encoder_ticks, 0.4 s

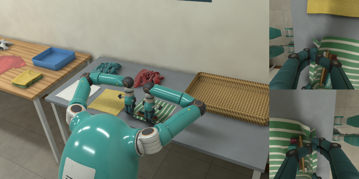R joints 114 54 -63 119 100 -97 -88, 405 -65 39, -4 0 -100, -100 0 4, 0, tips 0 0 141, 12 1 143, -12 4 145. L joints 116 57 -66 120 -79 95 90, 411 79 40, -5 0 -100, 100 0 -5, 0, tips 0 -1 141, 12 1 143, -12 1 144. Torso joints 334. Base. Camera -703 -715 1153, 69 46 -56, 50 -86 -10
3341,2659,1327,3406,3180,942,1047,0,0,0,141,12,1,143,-12,4,145,3365,2698,1291,3408,1149,3125,3068,0,0,-1,141,12,1,143,-12,1,144,334,0,0,2048

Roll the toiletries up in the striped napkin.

3342,2657,1328,3396,3185,939,1040,0,0,14,132,12,-10,138,-12,-10,137,3365,2697,1292,3401,1154,3128,3062,0,0,-15,132,12,12,137,-12,14,137,334,0,0,2048
